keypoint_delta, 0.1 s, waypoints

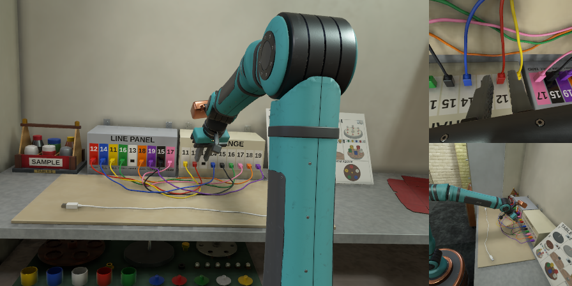R -24 281 1184, -25 81 53, -90 0 -43, 22. Camera 381, 1 19 98, 100 -6 0

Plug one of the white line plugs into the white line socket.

R444490435458500486472500465
